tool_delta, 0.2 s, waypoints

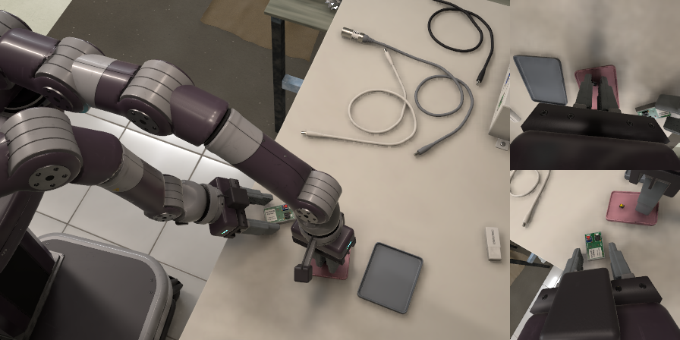R -28 1101 501, 75 65 15, 19 0 -98, 50. L 79 1101 408, 13 99 -9, -84 16 52, 15. Camera 1123, -4 88 47, 100 5 0

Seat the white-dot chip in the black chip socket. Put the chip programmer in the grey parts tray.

R497500501 L499500503499500500500
